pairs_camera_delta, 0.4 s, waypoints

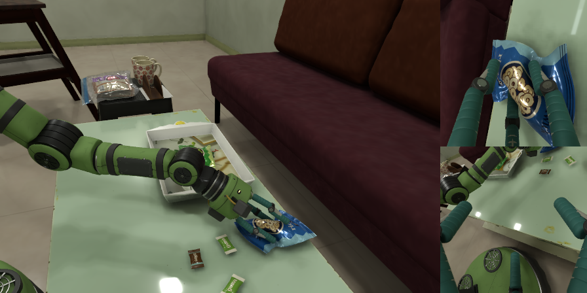R -279 146 333, 43 -8 90, 88 27 -39, 102. L 118 172 690, 81 57 14, -44 75 -49, 42. Camera 515, 3 -87 -49

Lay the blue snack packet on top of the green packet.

R: position x=+0 y=+0 z=+0 | L: position x=+0 y=-9 z=-5 rotation rx=-0.3 ry=-0.2 rz=+0.3 grip=-7
